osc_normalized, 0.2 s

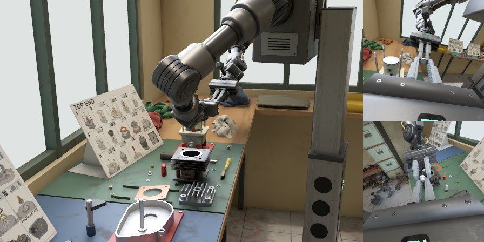R 302 64 1052, 0 94 -35, 100 0 0, 8. L 302 99 1057, 0 -100 0, -100 0 0, 22. Base. Camera -261 1545 1435, 41 -87 -28, -90 -43 -1

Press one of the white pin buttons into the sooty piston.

[0.000, 0.000, 0.000, 0.000, 0.000, 0.000, 0.85, 0.003, -0.008, 0.000, 0.000, 0.000, 0.000, 0.59, 0.000, 0.000, 0.000]
